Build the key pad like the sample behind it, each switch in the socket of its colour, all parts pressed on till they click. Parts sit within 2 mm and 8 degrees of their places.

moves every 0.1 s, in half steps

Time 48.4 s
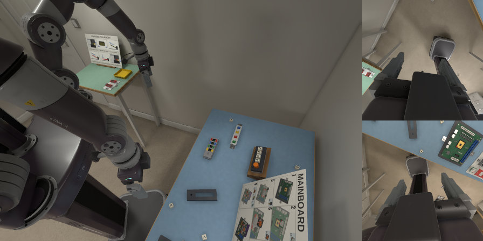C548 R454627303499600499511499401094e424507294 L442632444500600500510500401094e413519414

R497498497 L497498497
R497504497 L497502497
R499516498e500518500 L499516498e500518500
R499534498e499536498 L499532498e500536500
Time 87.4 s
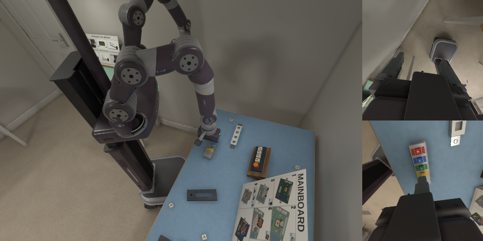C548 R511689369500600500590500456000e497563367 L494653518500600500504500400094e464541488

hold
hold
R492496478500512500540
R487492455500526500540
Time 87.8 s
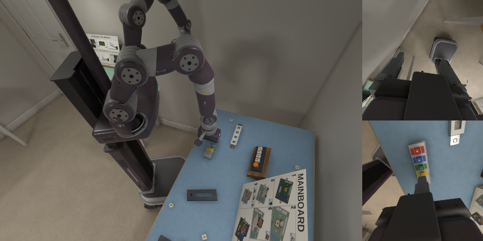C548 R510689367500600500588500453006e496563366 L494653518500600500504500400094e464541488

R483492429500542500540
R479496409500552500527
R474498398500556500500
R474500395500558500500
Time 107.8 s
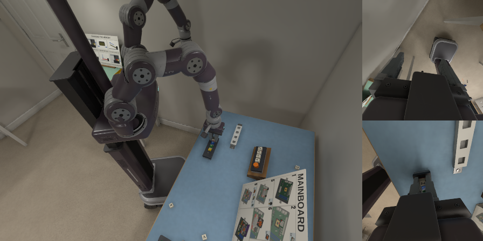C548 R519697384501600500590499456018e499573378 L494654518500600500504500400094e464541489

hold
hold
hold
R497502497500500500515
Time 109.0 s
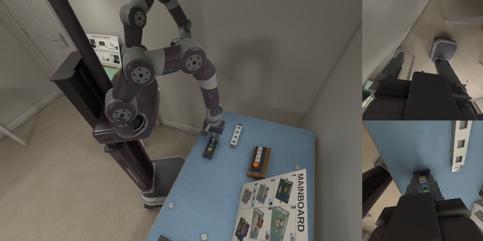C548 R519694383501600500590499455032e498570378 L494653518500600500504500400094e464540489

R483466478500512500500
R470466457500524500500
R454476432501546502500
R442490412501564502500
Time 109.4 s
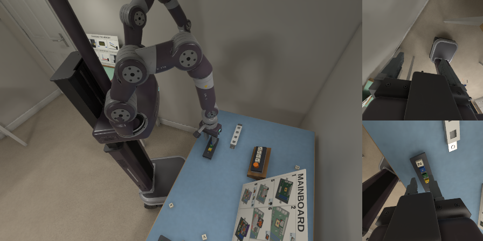C548 R512688373500600500576500436032e495563372 L494653518500600500504500400094e464540489

R436498402500574500500
R433502402500574500500e509490425 Le499500498
R431502403500574500500e513494417 Le499502498
R433502405501574502500e506498407 Le497502497
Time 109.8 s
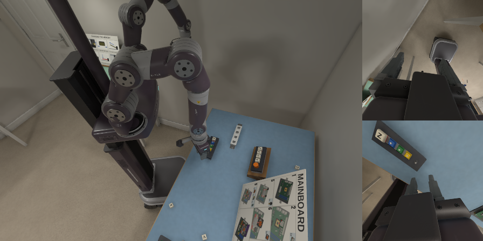C548 R498688354501600501533501406032e495560356 L494653518500600500504500400094e464541488

R434502403500574500500
R434502403498574501500
R434500403498574501500
R431500403498576501500
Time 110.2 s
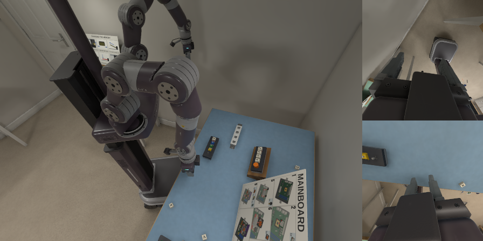C548 R484688335501600501480501402032e490561335 L494653517500600500504500400094e463541488

R431500403498576501500
R433500405498574501500
R434500403498574501500
R434504406498574501500
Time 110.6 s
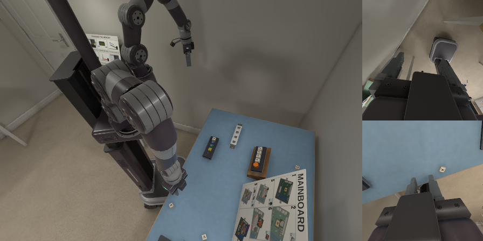C548 R471688315501600501433502426032e474561314 L494653517500600500504500400094e463541488

R440512417498566501500
R451520429498558501500
R470532454498538501500
R486536478498518501500
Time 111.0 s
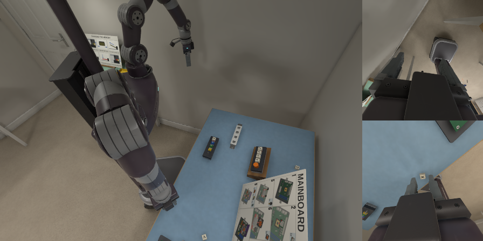C548 R462693303501600501411501454032e463565303 L494653517500600500504500400094e463541488

R496526493
hold
hold
hold
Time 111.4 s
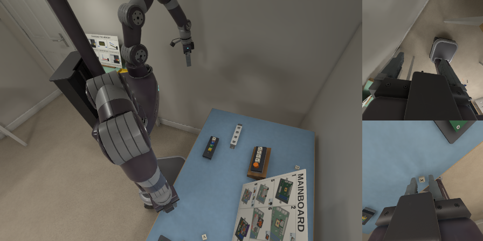C548 R462696303500600501411501455032e463568301 L494653517500600500504500400094e463541488

hold
hold
R498500501
R500500503500502500500
hold
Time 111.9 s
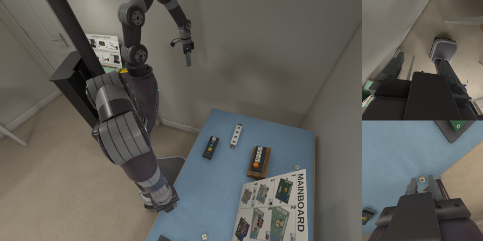C548 R462696303500600501410500455032e463568301 L494653517500600500504500400094e463541488

R498498501
hold
R498500501
R501510507
R501522513
R501528510
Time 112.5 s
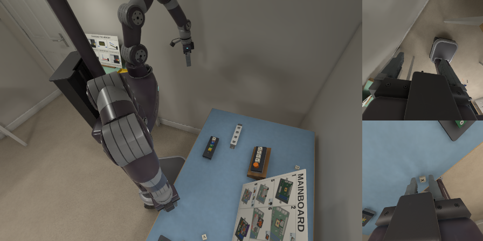C548 R462698304500600501410500455032e464571301 L494653517500600500504500400094e463541488

R498528504
R499522498
R497514500
R498506501
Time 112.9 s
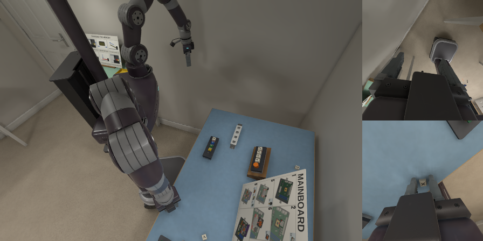C548 R462703305500600501410500455032e465576300 L494653517500600500504500400094e463541488

hold
hold
hold
R498502501500500500468
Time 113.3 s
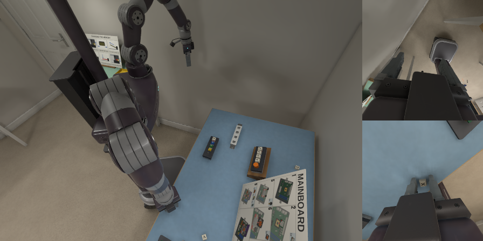C548 R462703305500600500410500455032e465576300 L494653517500600500504500400094e463541488

hold
hold
hold
R497498500
R497492500
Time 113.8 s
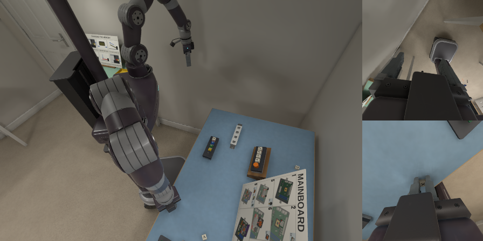C548 R462703305500600500410500455017e465576300 L494653517500600500504500400094e463541488

R498480501
R498470501
R501458504500502500500
R506444510500506500500
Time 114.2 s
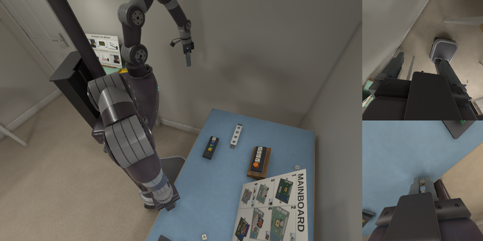C548 R463697305500600500410500456017e464570302 L494653517500600500504500400094e463541488

R521444530500514500500
R540456558500522500500
R554472577502528499500
R562486586502530499500
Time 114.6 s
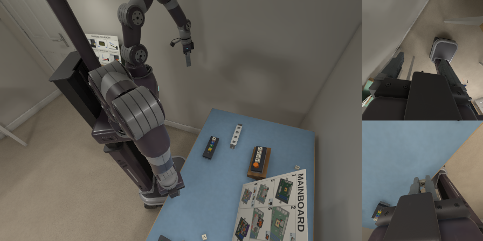C548 R470688315500600499405499469017e472561313 L494653517500600500504500400094e463541488

R563496591502532499500
R562498589503532497500
R562496589502530496500
R563496591503530497500
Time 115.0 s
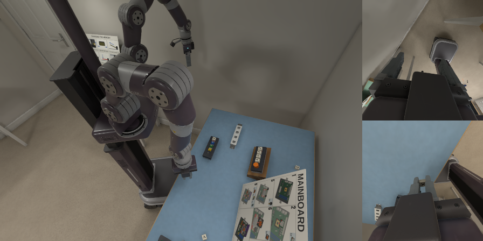C548 R483687333499600499400499492017e487560332 L494653517500600501504501400094e463541488

R562498589503530497500
R562498589503532497500
R561496591503532497500
R562496589503530497500
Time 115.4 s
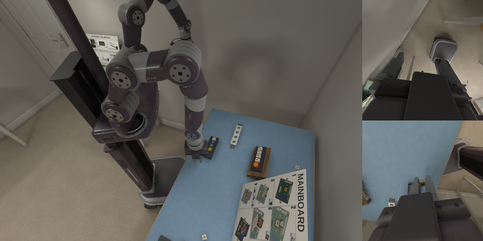C548 R496687351500600499401500514017e494559352 L494653517500600500504500400094e463541488

R562496589503530500500e526500581 Le499500498
R561496588503532500500
R558500582502530499500
R555504575502526499500e503514558
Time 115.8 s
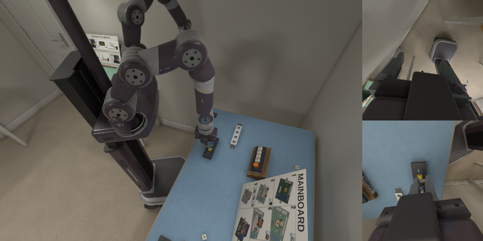C548 R509687369500600500406500535017e499560368 L494653518500600500504500400094e463541488

R543510558500518500500e494510529 Le505494506
R526522536502510499500
R513522518
R502516506
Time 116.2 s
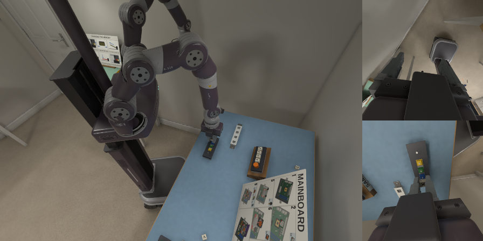C548 R515691378500600500410500543017e500565374 L494654518500600500504500400094e464540489

hold
hold
hold
hold
R500506497500502500500
